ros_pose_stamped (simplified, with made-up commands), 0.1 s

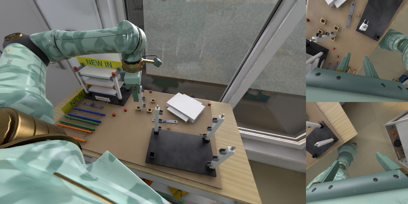R 324 -297 411, 0 0 -100, 0 -100 0, 110. L 352 301 331, 0 1 -100, -81 -58 -1, 40. Base. Head 34 45. Camera 101 46 641, 58 40 -71, 57 -82 0
right_pose: {position: {x: 0.3243, y: -0.2971, z: 0.4113}, orientation: {x: 1.000, y: 0.000, z: -0.002, w: 0.001}}
right_gripper: {position: 0.1100}
left_pose: {position: {x: 0.3521, y: 0.3009, z: 0.3313}, orientation: {x: -0.889, y: 0.458, z: 0.002, w: 0.005}}
left_gripper: {position: 0.0396}
base: {forward: 0.0000, left: 0.0000, turn_left: 0.000}
head: {pan: 0.601, tilt: 0.785}

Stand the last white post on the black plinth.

right_pose: {position: {x: 0.3239, y: -0.2973, z: 0.4114}, orientation: {x: 1.000, y: 0.000, z: -0.002, w: 0.001}}
left_pose: {position: {x: 0.3516, y: 0.3006, z: 0.3316}, orientation: {x: -0.889, y: 0.458, z: 0.001, w: 0.005}}
base: {forward: 0.0038, left: 0.0010, turn_left: 0.111}
